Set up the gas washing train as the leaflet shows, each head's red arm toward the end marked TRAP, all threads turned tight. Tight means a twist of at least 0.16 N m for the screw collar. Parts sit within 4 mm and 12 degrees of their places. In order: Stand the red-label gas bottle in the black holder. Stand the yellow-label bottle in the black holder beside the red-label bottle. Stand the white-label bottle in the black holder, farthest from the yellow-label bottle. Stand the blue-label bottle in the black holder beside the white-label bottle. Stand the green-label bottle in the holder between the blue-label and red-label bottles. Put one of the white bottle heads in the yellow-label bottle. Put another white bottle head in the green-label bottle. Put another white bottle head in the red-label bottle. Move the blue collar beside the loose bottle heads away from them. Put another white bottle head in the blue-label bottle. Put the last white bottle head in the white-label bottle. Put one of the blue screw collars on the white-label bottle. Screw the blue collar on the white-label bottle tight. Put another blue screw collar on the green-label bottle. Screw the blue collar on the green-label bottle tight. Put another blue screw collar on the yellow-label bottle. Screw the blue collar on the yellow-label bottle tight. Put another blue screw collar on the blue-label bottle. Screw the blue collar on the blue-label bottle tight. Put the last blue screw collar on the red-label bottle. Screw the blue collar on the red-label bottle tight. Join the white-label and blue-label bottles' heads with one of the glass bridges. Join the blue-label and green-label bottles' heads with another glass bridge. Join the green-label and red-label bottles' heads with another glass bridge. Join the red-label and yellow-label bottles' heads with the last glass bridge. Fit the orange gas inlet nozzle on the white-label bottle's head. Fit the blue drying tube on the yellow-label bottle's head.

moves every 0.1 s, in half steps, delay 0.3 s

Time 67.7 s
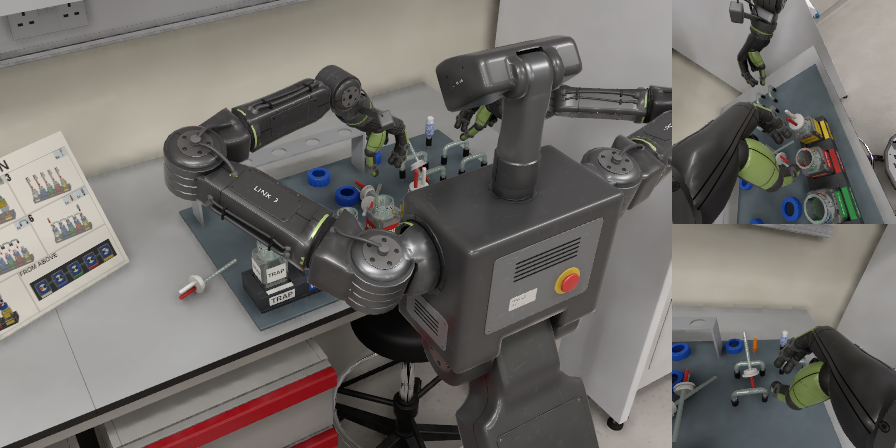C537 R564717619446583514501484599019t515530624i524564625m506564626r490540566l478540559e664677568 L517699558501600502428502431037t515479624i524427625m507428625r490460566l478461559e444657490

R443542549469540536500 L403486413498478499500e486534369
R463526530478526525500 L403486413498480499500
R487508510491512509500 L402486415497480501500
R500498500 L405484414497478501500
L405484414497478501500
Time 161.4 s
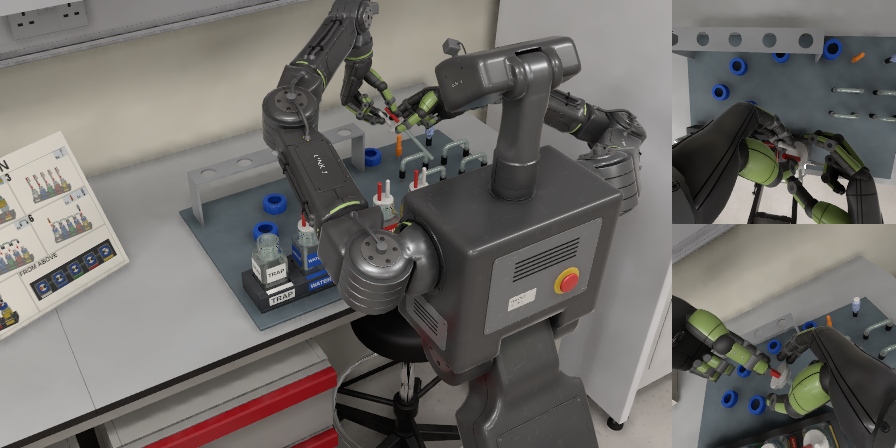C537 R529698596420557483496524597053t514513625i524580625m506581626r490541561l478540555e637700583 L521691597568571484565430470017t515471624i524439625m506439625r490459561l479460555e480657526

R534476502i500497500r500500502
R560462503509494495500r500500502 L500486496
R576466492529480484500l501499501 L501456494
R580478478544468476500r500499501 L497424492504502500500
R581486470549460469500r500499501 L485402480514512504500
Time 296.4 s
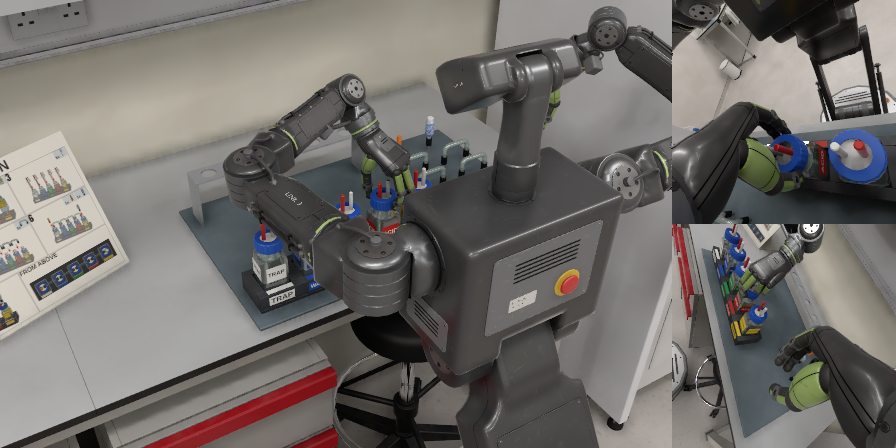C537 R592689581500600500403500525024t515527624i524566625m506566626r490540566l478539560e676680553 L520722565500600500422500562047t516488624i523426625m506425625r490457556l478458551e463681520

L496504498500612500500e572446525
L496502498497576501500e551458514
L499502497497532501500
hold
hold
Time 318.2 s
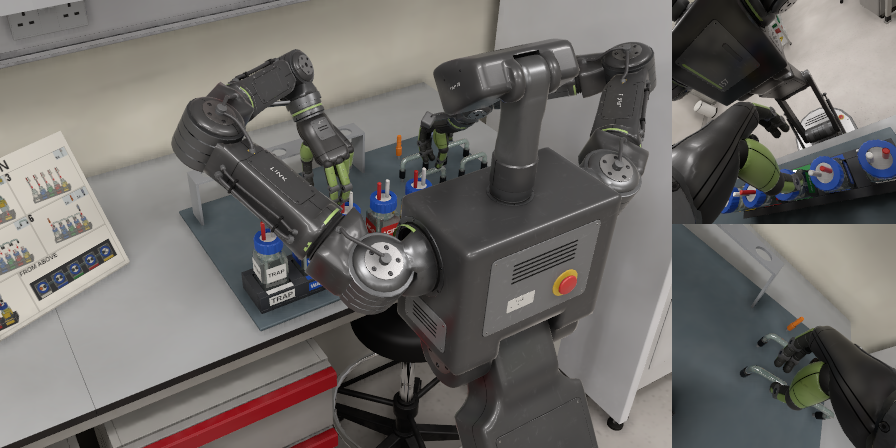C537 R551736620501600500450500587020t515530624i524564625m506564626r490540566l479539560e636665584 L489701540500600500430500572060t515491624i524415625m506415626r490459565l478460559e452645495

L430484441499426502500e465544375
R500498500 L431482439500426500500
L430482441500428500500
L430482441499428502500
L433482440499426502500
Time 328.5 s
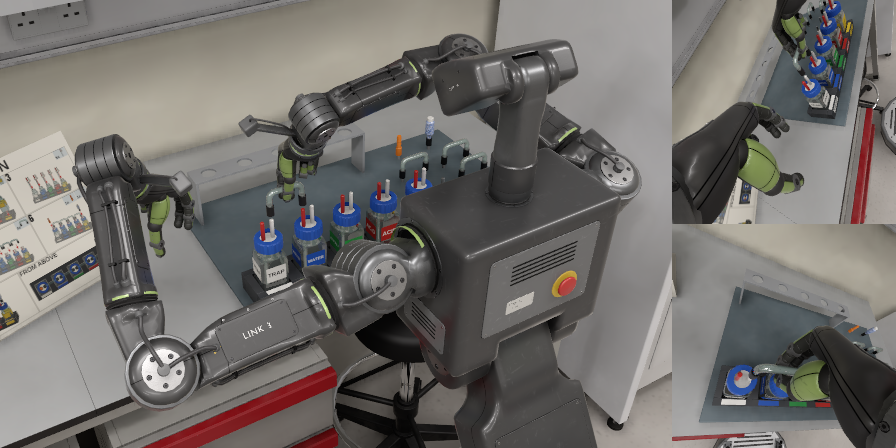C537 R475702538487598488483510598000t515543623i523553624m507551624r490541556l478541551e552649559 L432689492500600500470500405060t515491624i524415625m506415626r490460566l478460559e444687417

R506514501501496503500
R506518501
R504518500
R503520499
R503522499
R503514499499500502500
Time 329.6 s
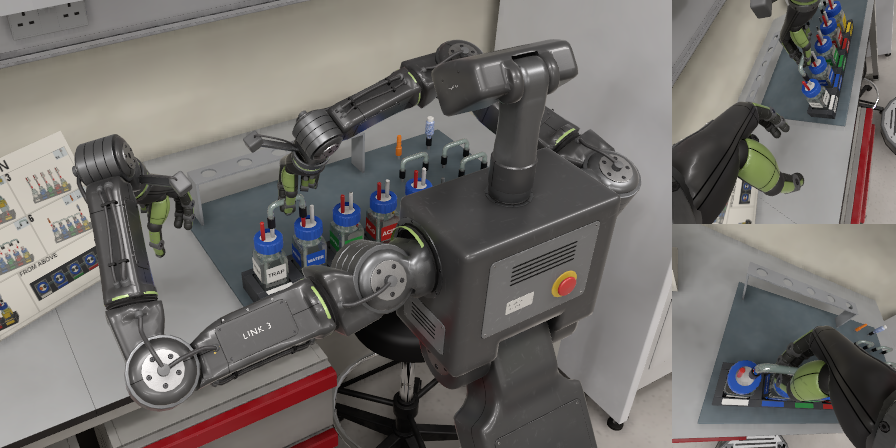C537 R475710538485598487481510598000t515543623i523553624m507551624r490543556l478542551e552653561 L432689492500600500470500405060t515491624i524415625m506415626r490460566l478460559e444687417

Rt500496500i501505501m500506500r500499502l500500503
Rt500486501i501513501m500514501r500498505l501498507
R503496499t499482502i500513501m500515501r500498508l500498504
Ri500511500m500512501l500499502
Rt500493500r500499505l500500502
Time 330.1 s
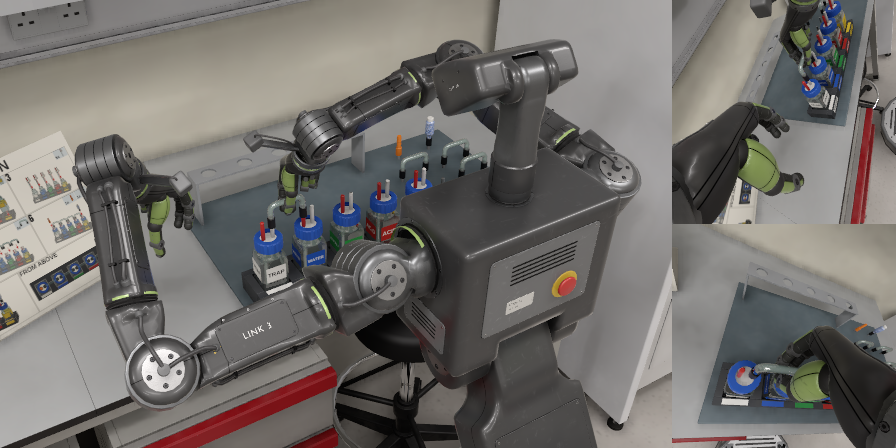C537 R475710538485598487481510598000t516542623i523555625m506554624r490542557l478542553e552653561 L432689492500600500470500405060t515491624i524415625m506415626r490460566l478460559e444687417

R504498500r500500502
hold
Rl500500501
hold
hold
hold
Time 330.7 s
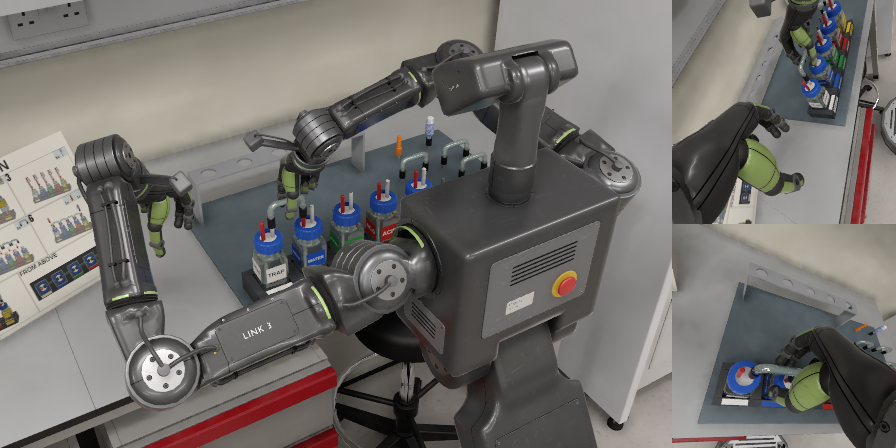C537 R475710538485598487481510598029t515525624i524569625m506569625r490540566l478540558e552653561 L432689492500600500470500405060t515491624i524415625m506415626r490460566l478460559e444687417

Rl501499501
hold
R506478501
R511446505
R526438529501498498500e530468511
R550458566502494496500e557478540
R566486593503490497500e575496562
R574506605503490497500e585508566
R575516608502490495500e587514560
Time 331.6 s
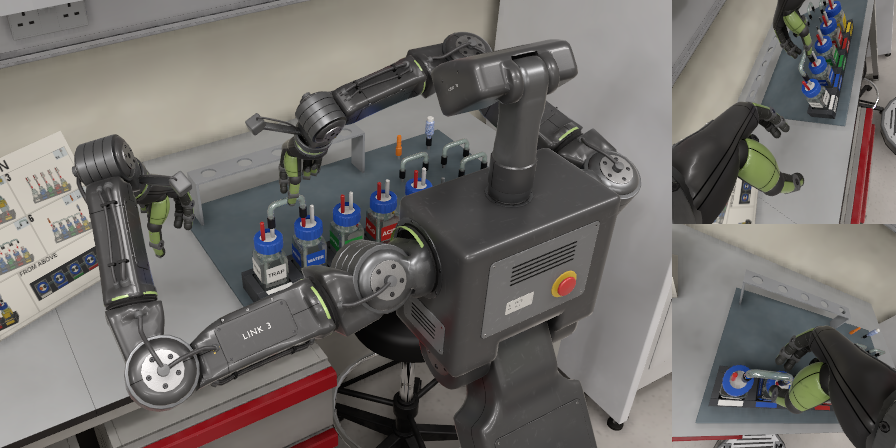C537 R477701540486598487481510598029t515525624i524569625m506569625r490540566l479539559e556649563 L432689492500600500470500405060t515491624i524415625m506415626r490460566l478460559e444687417

R572516604502490495500
R573516602504490495500
R573516602504488495500
R574516605504488495500e590522529
R573516607504490495500e585520520
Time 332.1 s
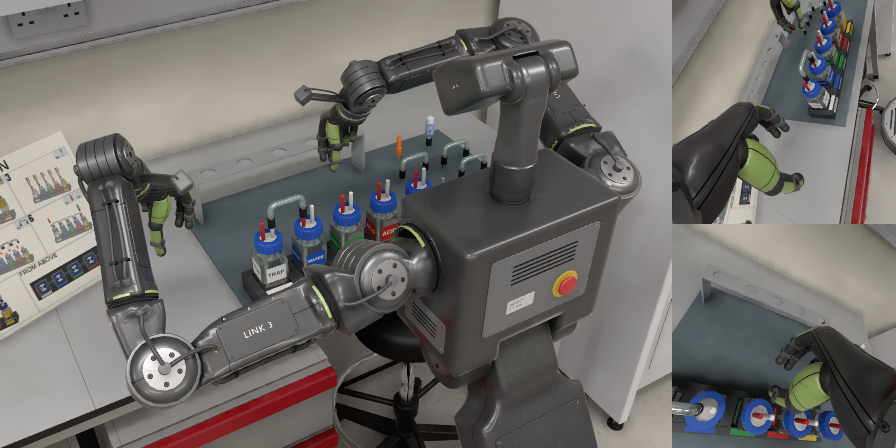C537 R496702569491599489472508596029t515525624i524569625m506569625r490540566l479539559e580651580 L432689492500600500470500405060t515491624i524415625m506415626r490460566l478460559e444687417

R573514607504490495500e580524516
R573516607504490495500e576526512
R572516604504490495500e569526507
R574518605504490495500e565526502
R572518604504490495500
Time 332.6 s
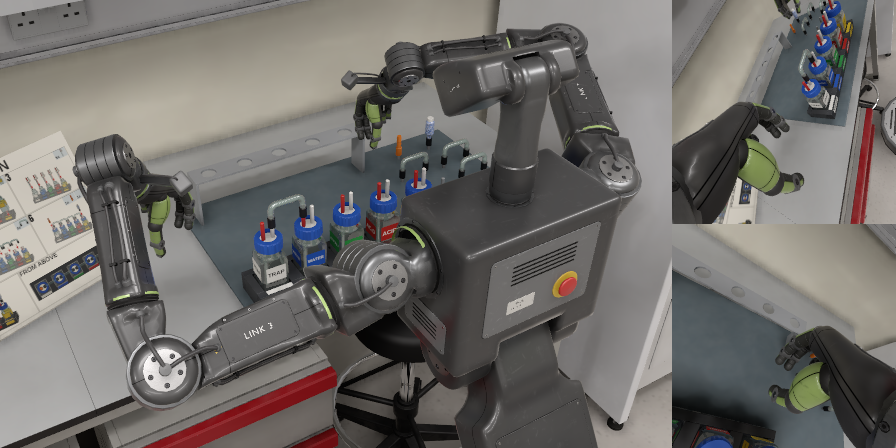C537 R515707598496600492462506592029t515525624i524569625m506569625r490540566l479539559e605657587 L432689492500600500470500405060t515491624i524415625m506415626r490460566l478460559e444687417

R572520604504490495500
R563542589504492495500
R546580564503494497500
R526598535503496499500e509540504
R511594514
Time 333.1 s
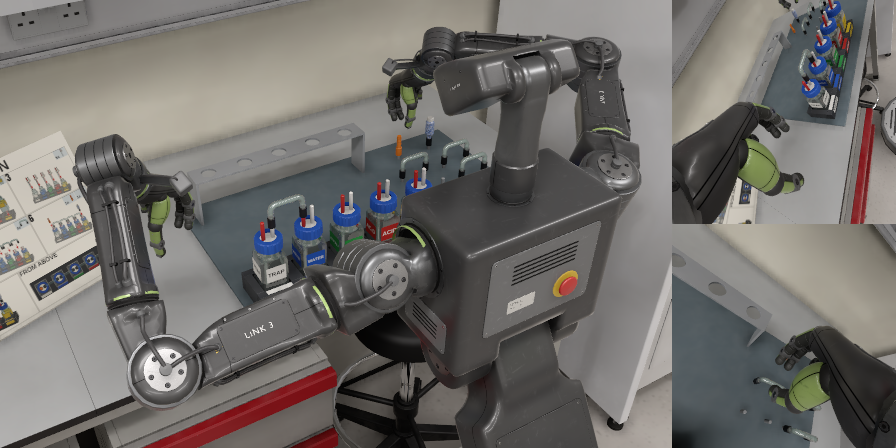C537 R535713627502600495454506588029t515525624i524569625m506569625r490540566l479539559e621665588 L432689492500600500470500405060t515491624i524415625m506415626r490460566l478460559e444687417

R504564500
R502530496
hold
hold
hold
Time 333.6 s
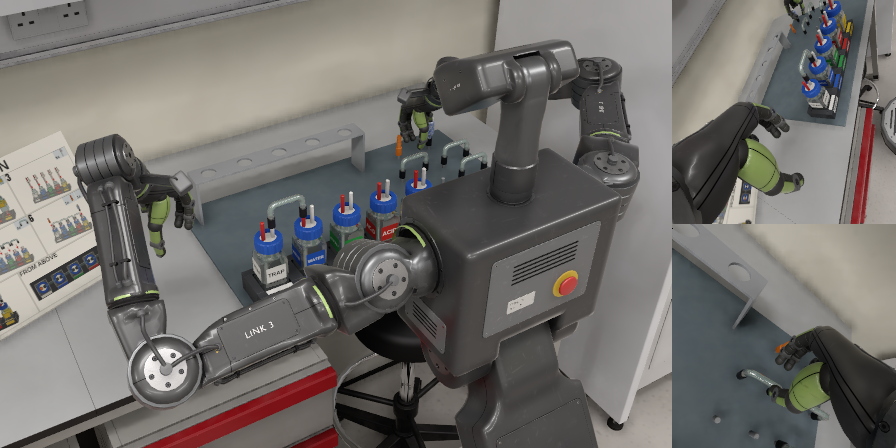C537 R541735637504600496451505587029t515525624i524569625m506569625r490540566l479539559e624675589 L432689492500600500470500405060t515491624i524415625m506415626r490460566l478460559e444687417

R503512499501500503500
R503528497500498504500
R505534498
R505530498
R503518499
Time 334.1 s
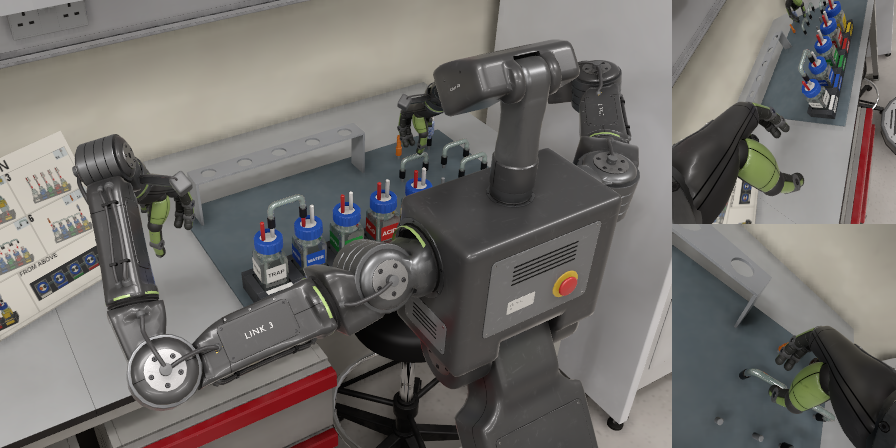C537 R541738637502600497451504587029t515525624i524569625m506569625r490540566l479539559e624676589 L432689492500600500470500405060t515491624i524415625m506415626r490460566l478460559e444687417

hold
hold
hold
Rt500504500i500496500m500495500
hold
Rt500504500i500495500m500495500
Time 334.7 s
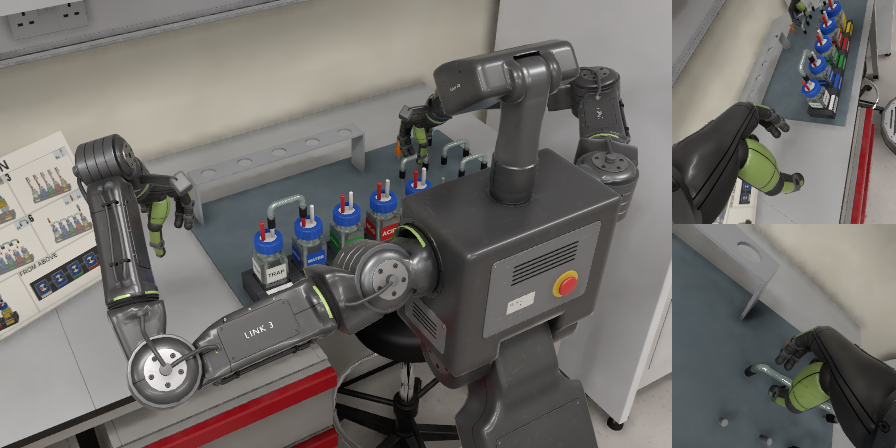C537 R541743636502600496450504587029t515525624i524569625m506569625r490540566l479539559e624679589 L432689492500600500470500405060t515491624i524415625m506415626r490460566l478460559e444687417

Rt500504500i500495500m500495500
Ri500495500m500495500
Rt500503500i500495500m500495500
Rt500503500i500495500m500494500
Rt500504500i500495500m500494500
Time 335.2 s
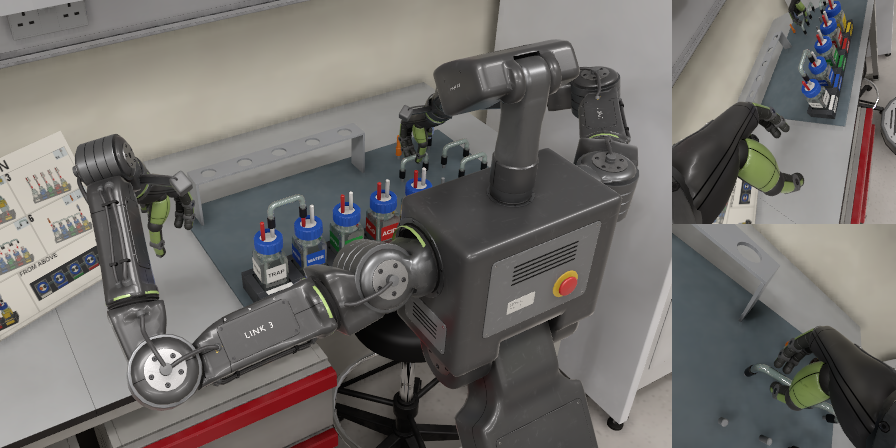C537 R541743636502600496450504587017t515531624i524562625m506562626r490540566l479539559e624679589 L432689492500600500470500405060t515491624i524415625m506415626r490460566l478460559e444687417

Rt500502500i500495500m500494499
Rt500499500m500500499
Rt500506498i499498499m500497498
Rt501511497i499498498m500496498r500500498l500501498
Rt501514496i499497498m499494498r500500497l501500497
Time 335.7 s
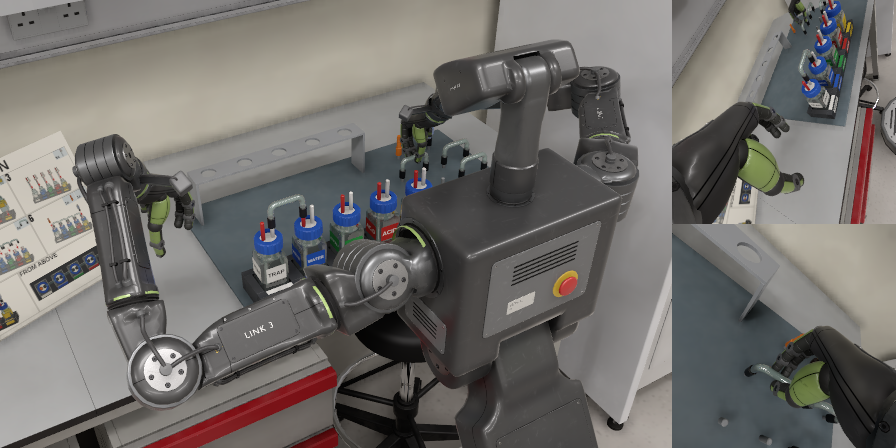C537 R541743636502600496450504587009t515532625i524556626m506555626r490540566l479539559e624679589 L432689492500600500470500405060t515491624i524415625m506415626r490460566l478460559e444687417

Ri499495498l501500497
R503480499m499494497r500500497l501500498
R503446499r500500497l500500498
R503410497l500500498e503460497
R502384495r500500497l500500498e502446495
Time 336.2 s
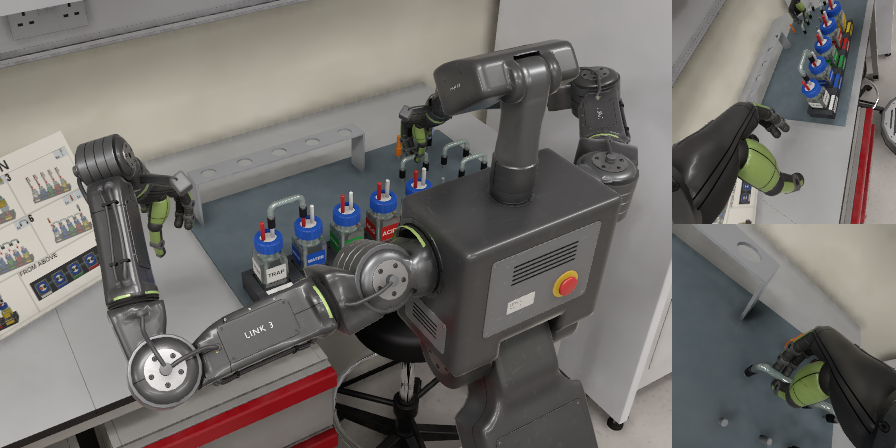C537 R541743636502600496450504587007t515534624i523556625m506555626r490540563l479539556e624679589 L432689492500600500470500405060t515491624i524415625m506415626r490460566l478460559e444687417

R495376482e496446494
R480384461r500501497l500501498e487450494
R466408433500502500500e480454496
R451440408e470462498
R444466394r499501499l500501499e461468498
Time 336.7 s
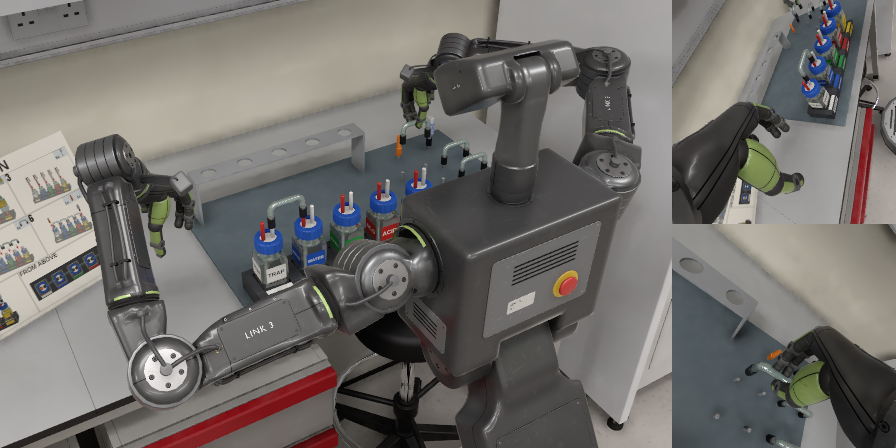C537 R540716634501600497450504587007t515533624i523556625m506555625r491540559l479540554e626669588 L432689492500600500470500405060t515491624i524415625m506415626r490460566l478460559e444687417

R440480388500500500500e450474500
R440486388502502501500e442472498
R442486389r500501499l500501499e433468494
R443488387
R441488386500500500500
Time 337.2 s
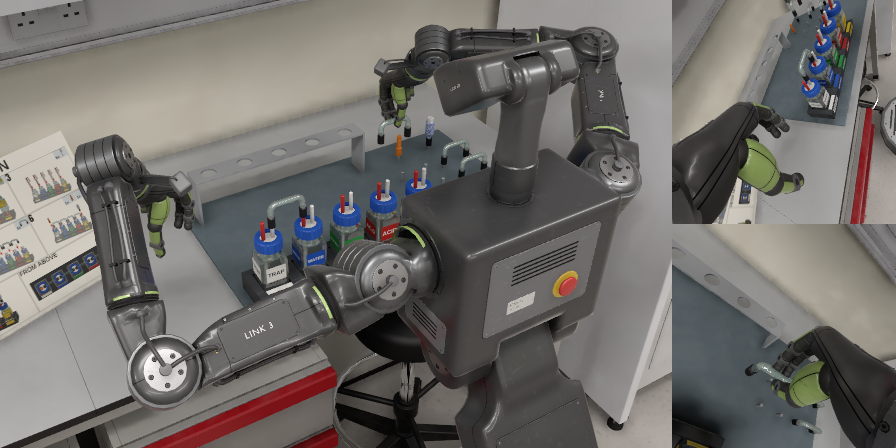C537 R525704607501600498451503587007t515533624i523556625m506555625r490542557l478541552e617659587 L432689492500600500470500405060t515491624i524415625m506415626r490460566l478460559e444687417

R440486388502502501500
R440486388e405468469
R441486386e404468460
R442486389502502501500e403472453
R449488399e410480451
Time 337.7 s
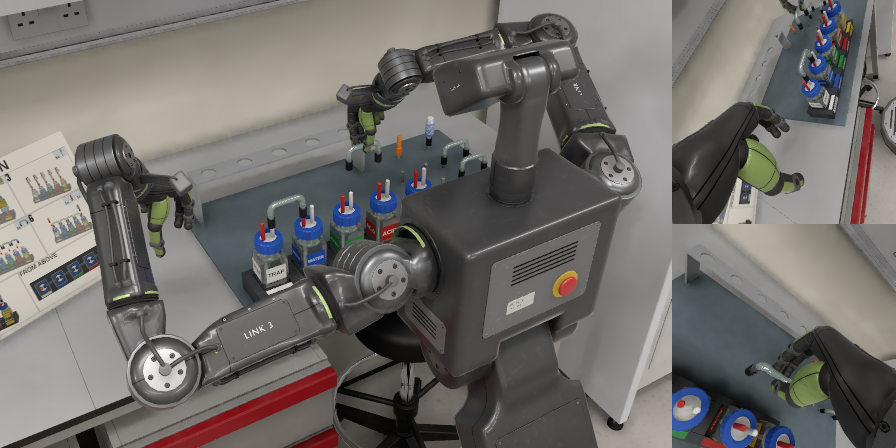C537 R508701577500600499453501588007t515533624i523556625m506555625r490542556l478542551e596651584 L432689492500600500470500405060t515491624i524415625m506415626r490460566l478460559e444687417

R458494416e427488457
R473500447e452496470
R490498478499500502500e478498486
hold
hold
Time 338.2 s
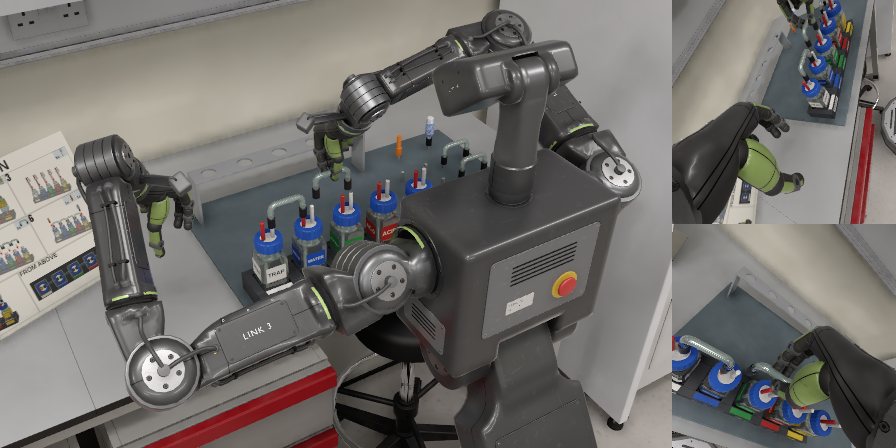C537 R494699550501600500453500588007t515533624i523556625m506555625r490542556l478542551e572644572 L432689492500600500470500405060t515491624i524415625m506415626r490460566l478460559e444687418

hold
R502502501498494499500
R498506504496488500500
R499508506494488499500
R502508505496492500500
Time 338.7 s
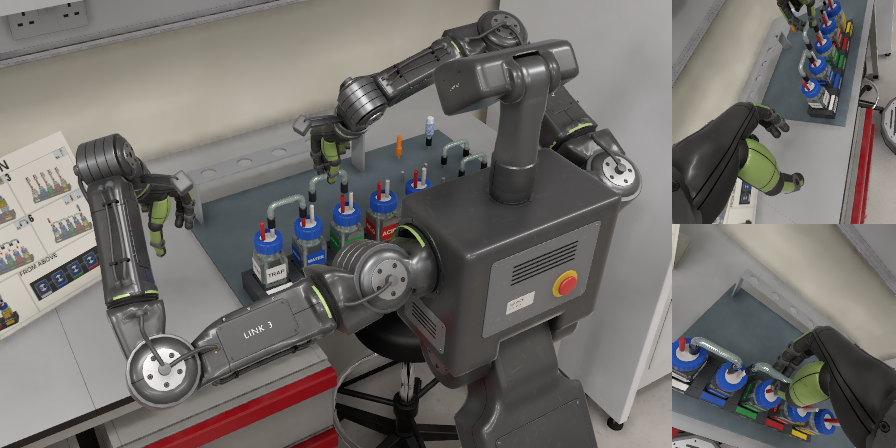C537 R493699549500600500453500588007t515533624i523556625m506555625r490542556l478542551e569644571 L432689492500600500470500405060t515491624i524415625m506415626r490460566l478460559e444687417

hold
hold
hold
hold
hold
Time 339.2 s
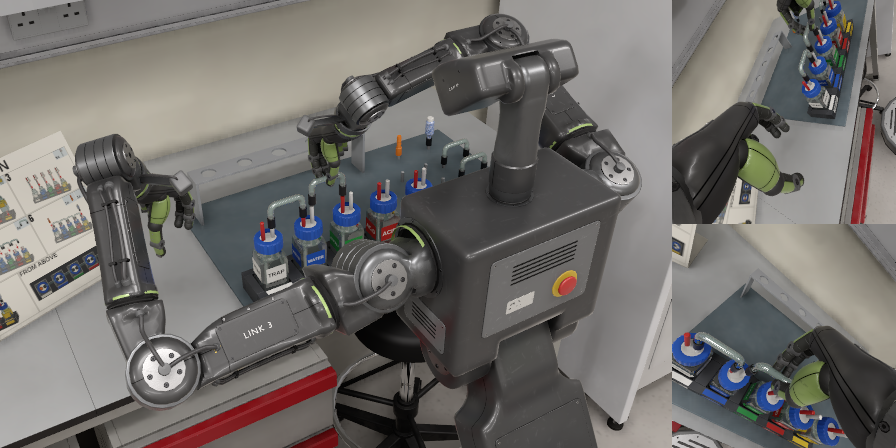C537 R493701550500600496447503585007t515533624i523556625m506555625r490542556l478542551e571646573 L432689492500600500470500405060t515491624i524415625m506415626r490460566l478460559e444687417

R502504501499498497500
R501508503497498497500
R502512501
R503514499
R503518499
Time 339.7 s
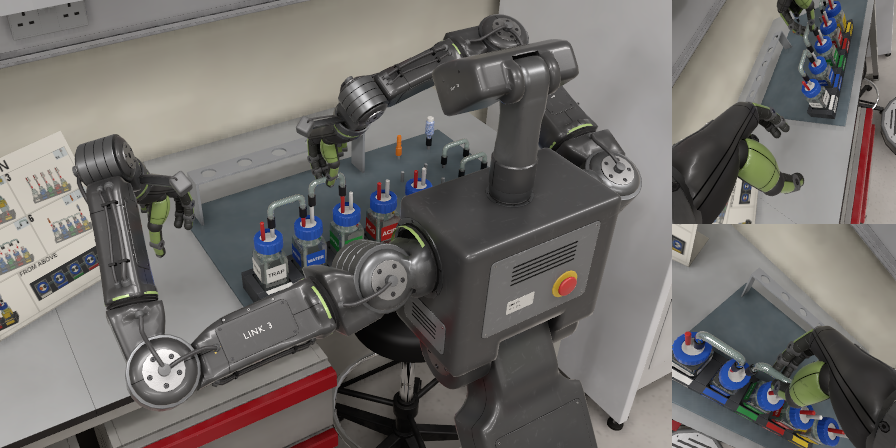C537 R492702550502600496446504584007t515533624i523556625m506555625r490542556l478542551e571647573 L432689492500600500470500405060t515491624i524415625m506415626r490460566l478460559e444687417

R504516500
R504510500t500512496m500495498
hold
hold
Rt500506499i500497499m500498499
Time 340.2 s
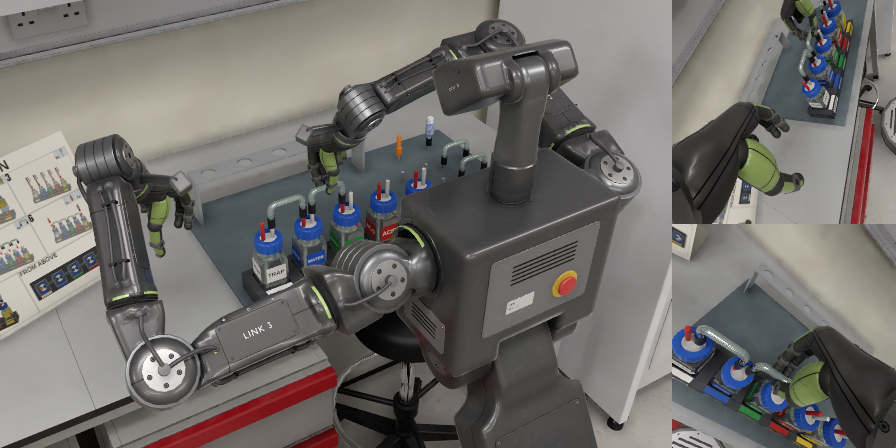C537 R492706550502600495446505584007t515534624i523556625m506555625r490542556l478542551e570649574 L432689492500600500470500405060t515491624i524415625m506415626r490460566l478460559e444687417

Rt500499500i500499500m500499500
R503498499t500498500i500502500m500502500
Rt500496500i500505500m500504500
Rt500491500i501512500m500514500r500499502l500499501
Rt500492500i500511500m500512500r500497503l501498505
Rt500497500i500507500m500508500r500498506l500499503
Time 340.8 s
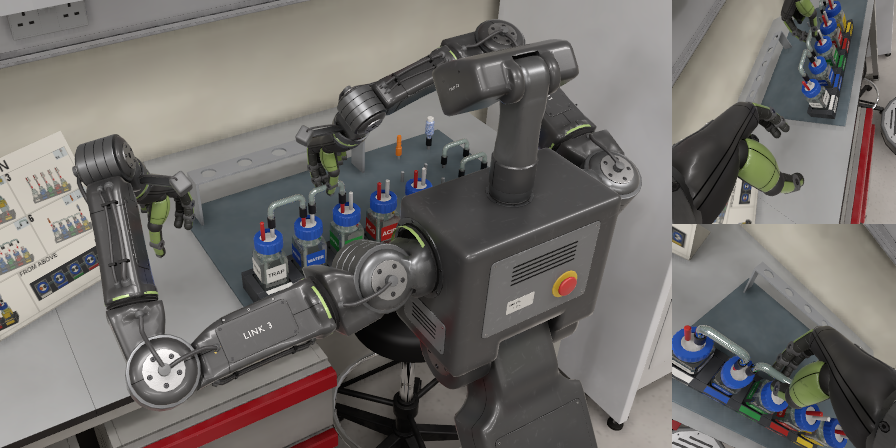C537 R492706550502600495446505584010t515532624i524556625m506556626r490542556l478542551e570649574 L432689492500600500470500405060t515491624i524415625m506415626r490460566l478460559e444687417

Rl501499505
Rt500501500r500500503l500499504
Rr500500502
Rr500500502l500499502
Rr500500502
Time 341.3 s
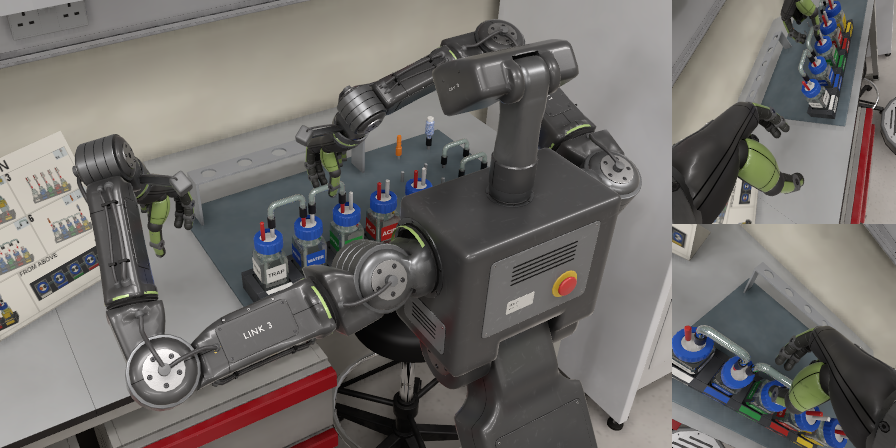C537 R492706550502600495446505584029t515525624i524568625m506569626r490540562l478540555e570649574 L432689492500600500470500405060t515491624i524415625m506415626r490460566l478460559e444687417

R504482500r500500502l501500501
R504450502
R519444517
R546468544e553486519
R569500566500502500500r500500501
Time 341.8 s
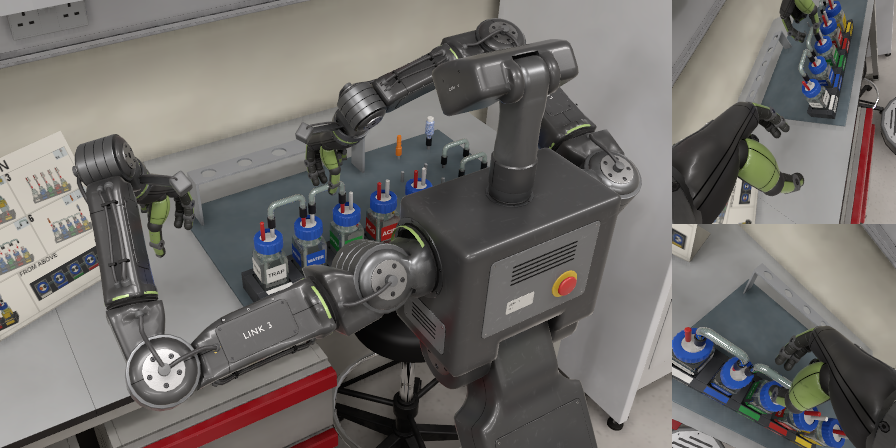C537 R492703550502600495446505584029t515525624i524568625m506569626r490540565l479539559e570649574 L432689492500600500470500405060t515491624i524415625m506415626r490460566l478460559e444687417

R582522578502502501500
R584536581
R583540578
R584540577502502501500e599530524
R584538577
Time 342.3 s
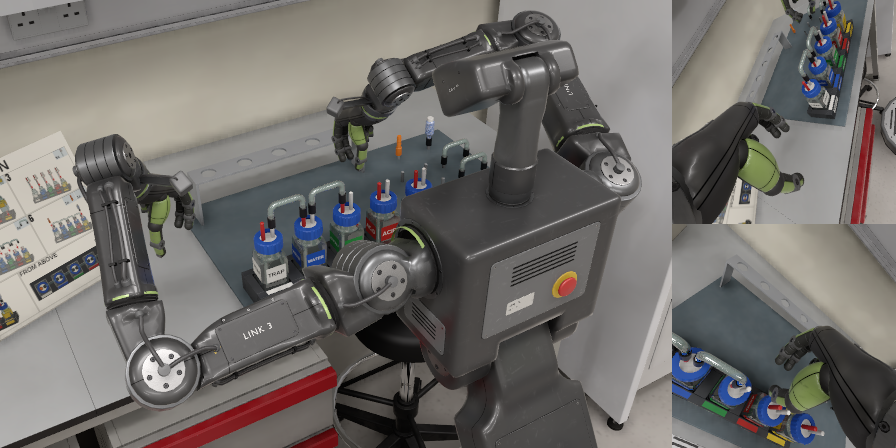C537 R507701566501600496447504585029t515525624i524568625m506569626r490540566l479539559e587648581 L432689492500600500470500405060t515491624i524415625m506415626r490460566l478460559e444687418

R583538578
R585540579
R585540579503502499500
R585538579e592534486
R583538578502502501500e588534480
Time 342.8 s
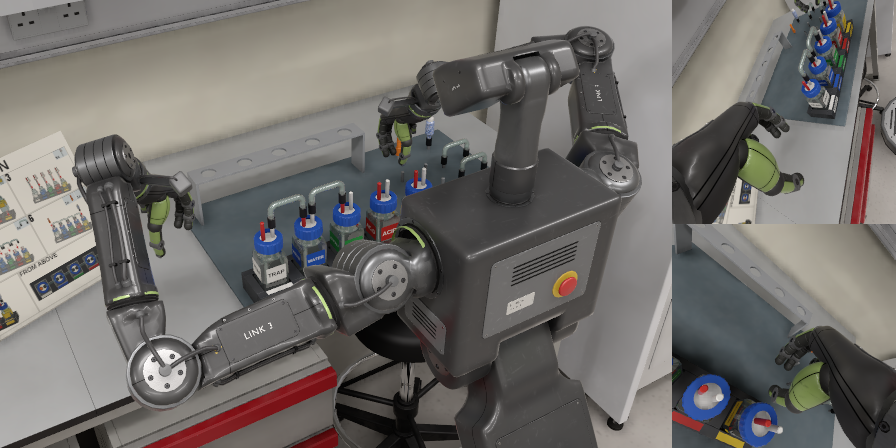C537 R529712588501600497448503585029t515525624i524568625m506569626r490540566l479539559e615658588 L432689492500600500470500405060t515491624i524415625m506415626r490460566l478460559e444687417

R583538580e579532476
R583540580
R584538581502502501500
R585538579
R583538578502502501500
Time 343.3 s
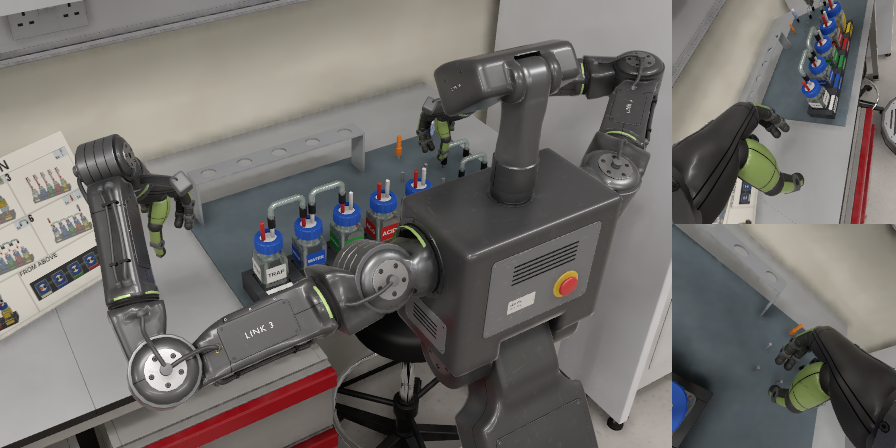C537 R552724610501600498449502586029t515525624i524568625m506569626r490540566l479539559e640669583 L432689492500600500470500405060t515491624i524415625m506415626r490460566l478460559e444687417

R575536573504502502500
R566530562e525508483
R545518542
R521504518
hold
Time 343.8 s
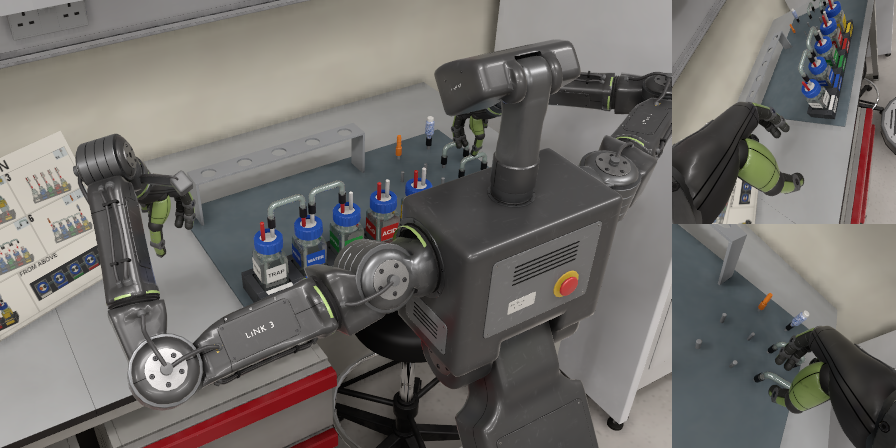C537 R573735632500600499450501587029t515525624i524568625m506569626r490540566l479539559e653677576 L433689492500600500470500405060t515491624i524415625m506415626r490460566l478460559e444687417

hold
hold
R501498498
hold
R499500497
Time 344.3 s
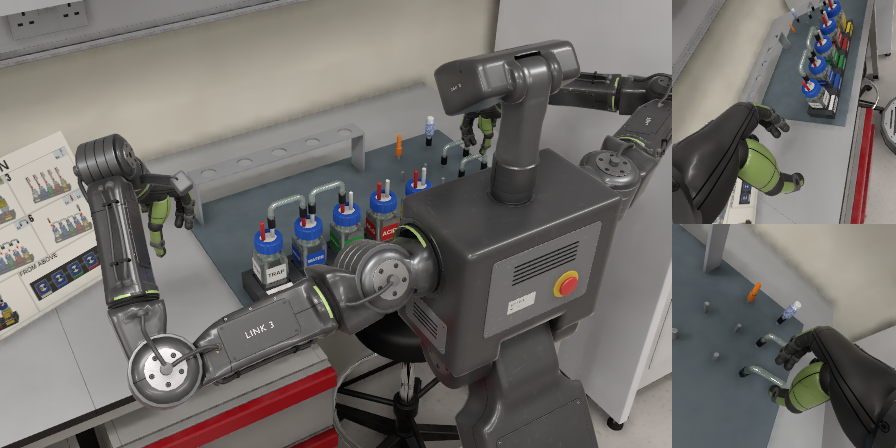C537 R577736636500600500450500587029t515525624i524568625m506569626r490540566l479539559e655677575 L432689492500600500470500405060t515491624i524415625m506415626r490460566l478460559e444687417

hold
hold
hold
R502510501
R499522502501500498500
R499530502
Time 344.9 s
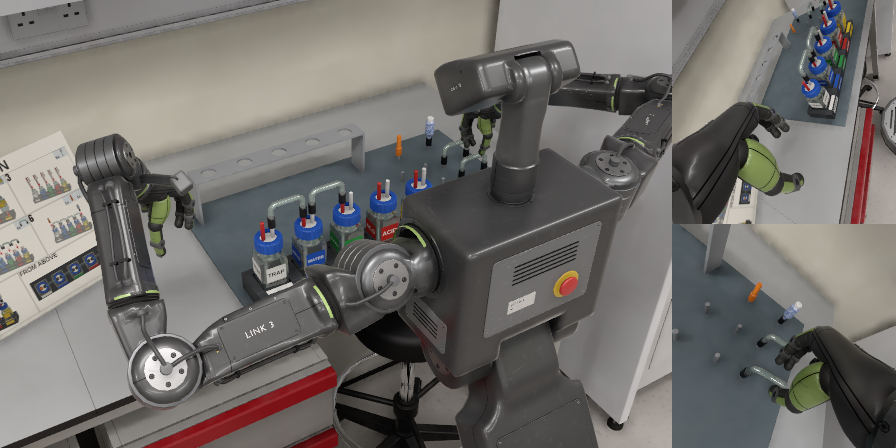C537 R577736635500600500450500587029t515525624i524568625m506569626r490540566l479539559e655677575 L432689492500600500470500405060t515491624i524415625m506415626r490460566l478460559e444687417

R500528500
R503516499
hold
hold
hold
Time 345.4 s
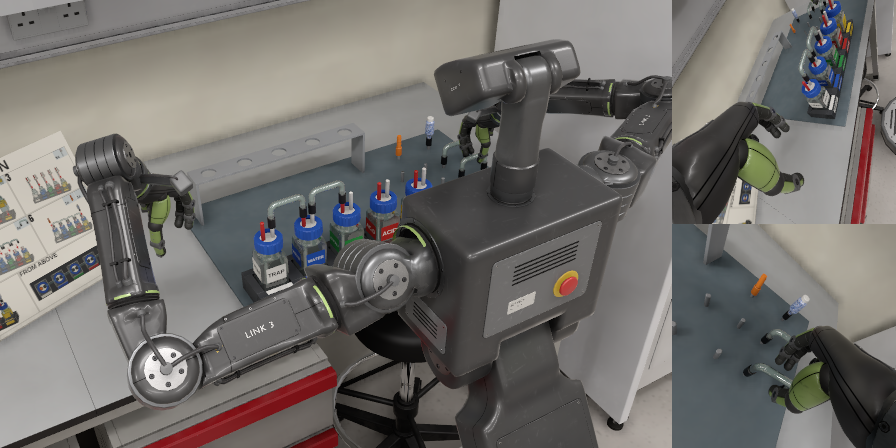C537 R576743636501600500450501587029t515525624i524568625m506569626r490540566l479539559e654678576 L432689492500600500470500405060t515491624i524415625m506415626r490460566l478460559e444687417

R501498498t500505500i500496500m500494500
hold
Ri500495500m500494500
Rt500504500i500495500m500494500
Ri500495500m500494500
Rt500504500i500495500m500494499
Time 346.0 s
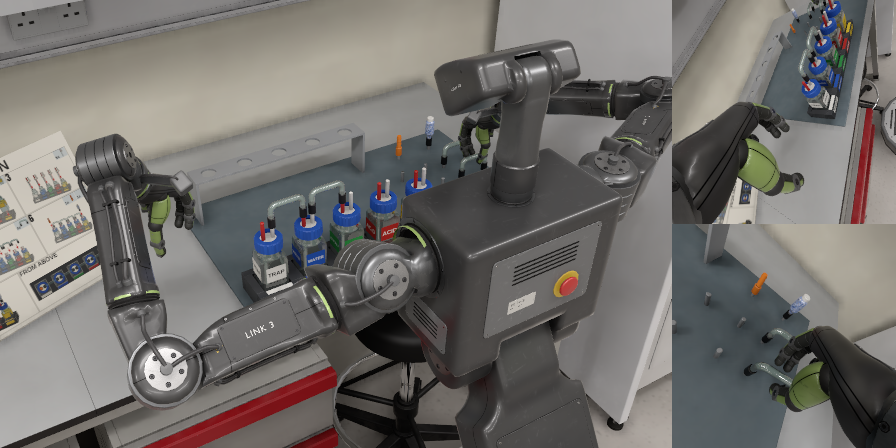C537 R577743636501600500450500587022t515529624i524565625m506564626r490540566l479539559e654679576 L432689492500600500470500405060t515491624i524415625m506415626r490460566l478460559e444687417

Rt500504500i500495500m500494499
Rt500499500i500495500m500499500
Rt500499500i500495500
Rt500503499i499499499m500498499
Rt500509498i499499499m500496498r500501499
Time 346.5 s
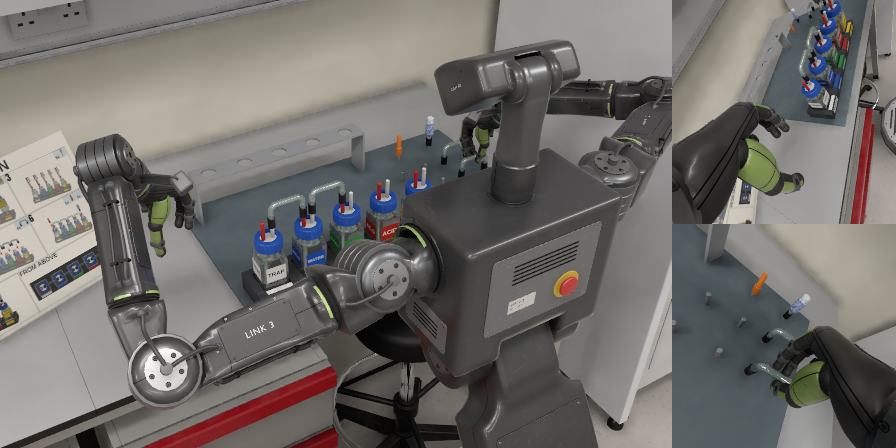C537 R577743636501600500450500587010t515533625i524558625m506557626r490540566l479539559e654679576 L432689492500600500470500405060t515491624i524415625m506415626r490460566l478460559e444687417

Rt501514496i499497498m500494497r500500497l500500497
R501492498t501514496i499495498
R501462498m499494497r500500497l501500497
R501424498r500500497l501501498
R501392498500502500500t501512497r500500497l501501498
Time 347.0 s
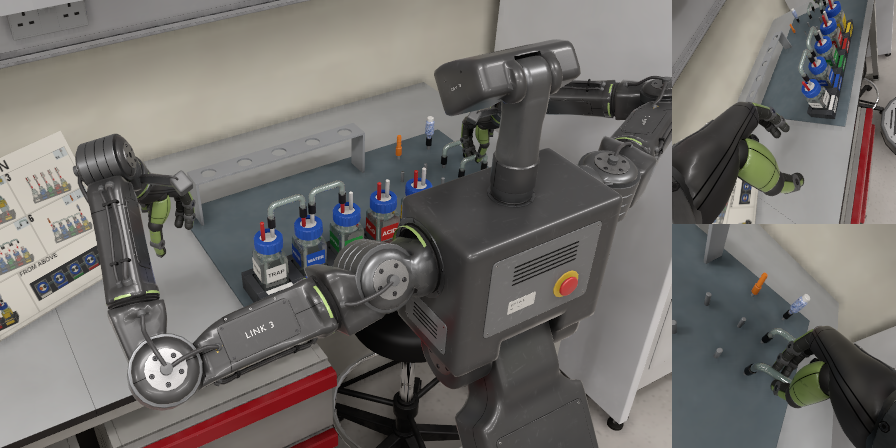C537 R577743636501600500450500587008t515533624i524556625m507556625r490540565l479539559e654679576 L432689492500600500470500405060t515491624i524415625m506415626r490460566l478460559e444687417

R499376493r500500497l500500498e499466497
R486376478r500500497l500500498e494460499
R469386460e485460504
R446414434r500501498l500501498e475464511
R428444416e467466516
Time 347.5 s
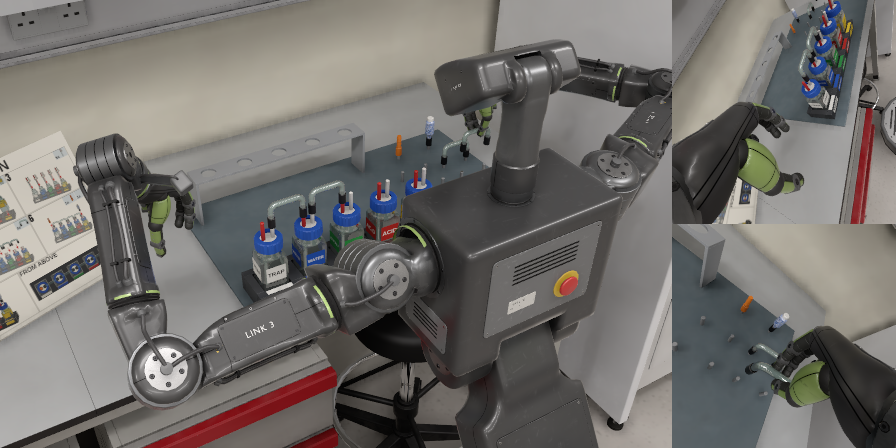C537 R576722635501600500451500587007t515534624i524556625m506556625r490540560l479540554e655673575 L433689492500600500470500405060t515491624i524415625m506415626r490460566l478460559e444687417

R419470405e456468520
R417486400r499501499l500501499e446468522
R416492399e437466524
R416490399e424460523
R417490400499502502500r500501499
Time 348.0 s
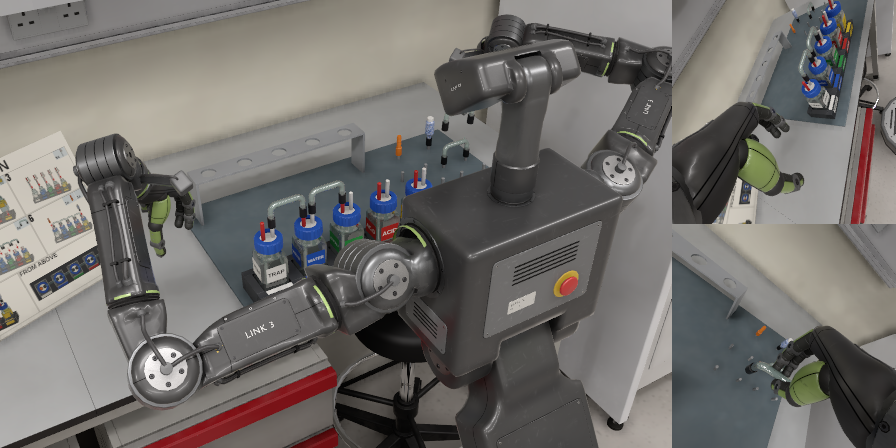C537 R561702617501600501451500587007t515534625i524556625m506556625r491541558l479541552e647664578 L432689492500600500470500405060t515491624i524415625m506415626r490460566l478460559e444687417

R417492400
R417492400
R419492401e385456497
R419490401e381456487
R422490404e383464479
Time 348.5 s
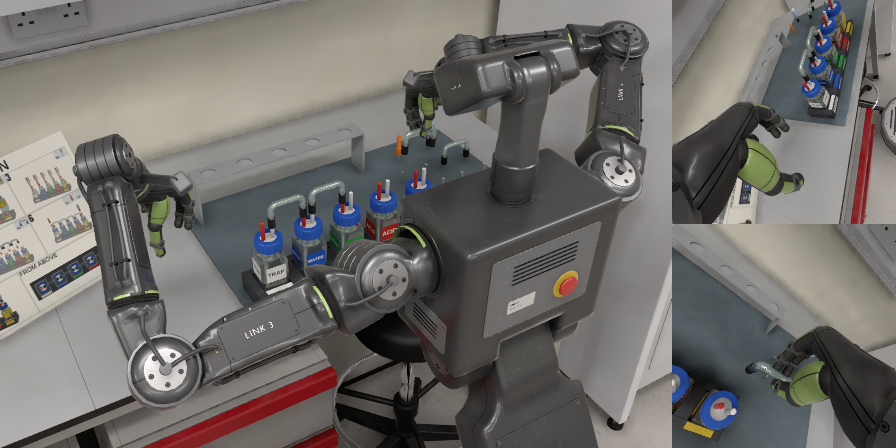C537 R537700590501600501452500588007t515534625i524556625m506556625r490542556l478542551e625653584 L432689492500600500470500405060t515491624i524415625m506415626r490460566l478460559e444687417

R432496417e398476474
R449500438e421484476
R474500465
hold
hold
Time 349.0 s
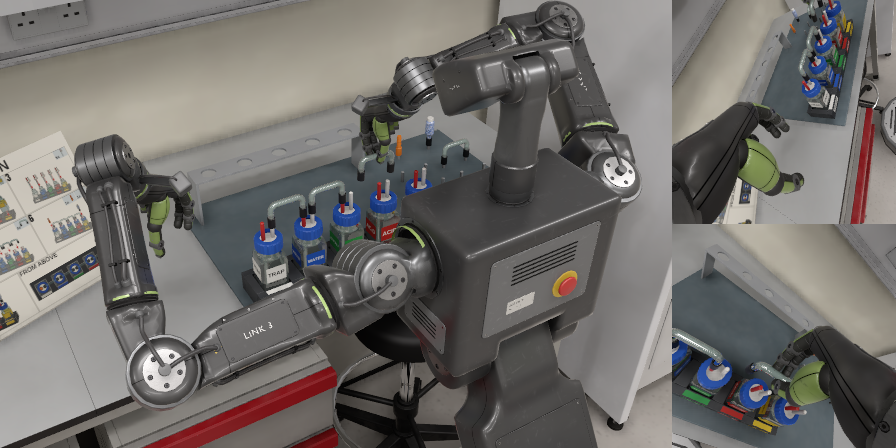C537 R515698564501600501452500588007t515534625i524556625m506556625r490542556l478542551e594643580 L432689492500600500470500405060t515491624i524415625m506415626r490460566l478460559e444687417

hold
hold
hold
R499502502495498498500
R499504506492494494500
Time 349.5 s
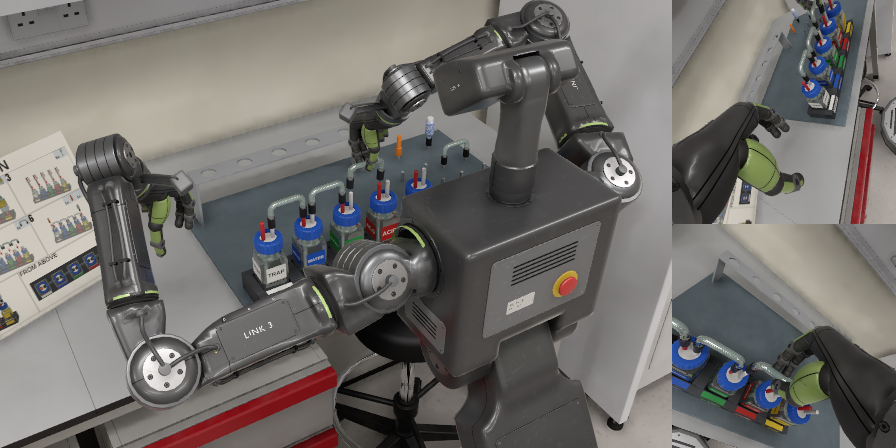C537 R511699560500600500452500588007t515534625i524556625m506556625r490542556l478542551e589642579 L433689492500600500470500405060t515491624i524415625m506415626r490460566l478460559e444687417

R501506507492494494500
R503508503493496495500
R502504501
hold
hold
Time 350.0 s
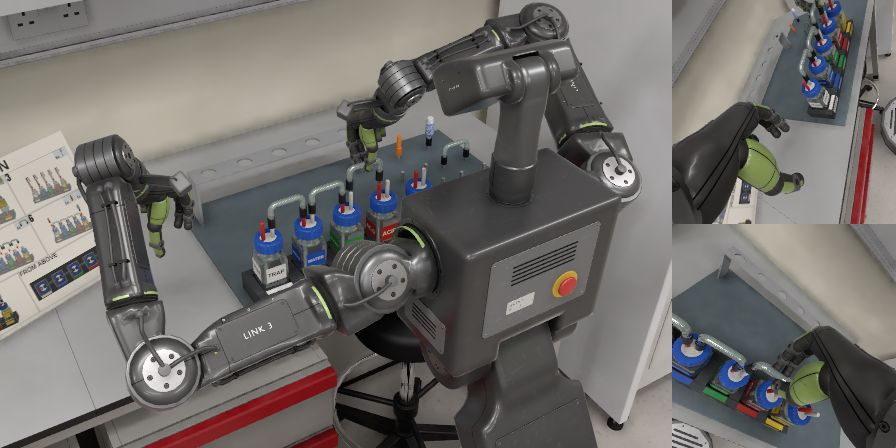C537 R510700560504600495449506586007t515534625i524556625m506556625r490542556l478542551e589644580 L432689492500600500470500405060t515491624i524415625m506415626r490460566l478460559e444687417

hold
hold
Rt500512496m500494498r500501499
R506498501
R506498501
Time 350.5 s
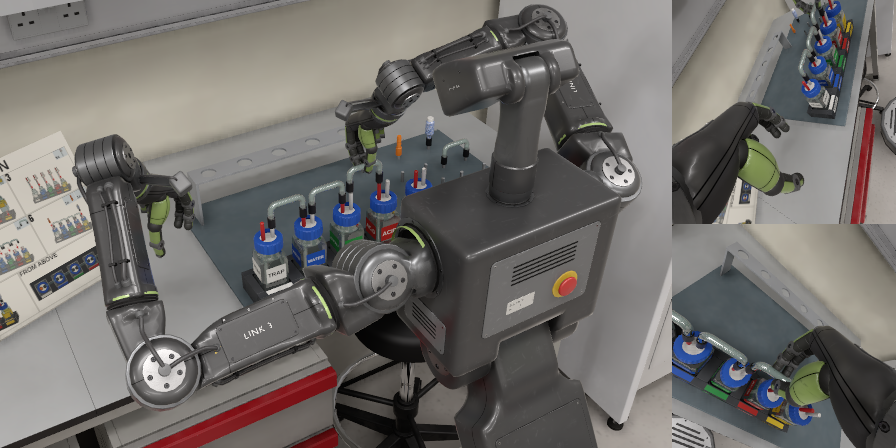C537 R510700560505600494448508585007t515534625i524556625m506556625r490542556l478542551e589645580 L432689492500600500470500405060t515491624i524415625m506415626r490460566l478460559e444687417

hold
hold
R503504499502500496500
R503508499504502495500
R501512498
